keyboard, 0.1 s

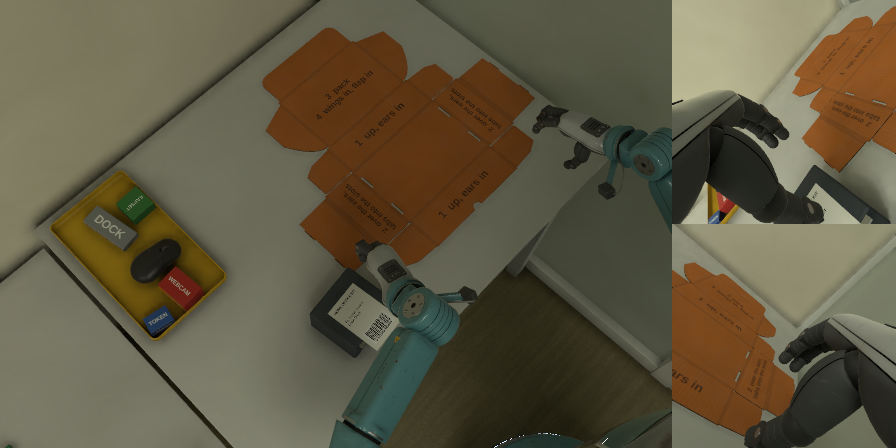R 399 1241 706, -20 96 20, -61 -28 74, 73, tips 15 3 124, 21 90 125, 4 91 125. L 69 1230 442, -9 98 15, 50 17 -85, 73, tips 15 -3 124, 21 -90 125, 4 -91 125. Base. Camera 2180, -1 92 40, 100 1 0

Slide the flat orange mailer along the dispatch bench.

R> a24 f4 w16 i2 q3 j2 x13 thumb 0 16 0 index 0 -12 0 middle 0 -8 0 L> a19 f8 w9 i2 j2 x13 thumb 0 -16 0 index 0 12 0 middle 0 8 0
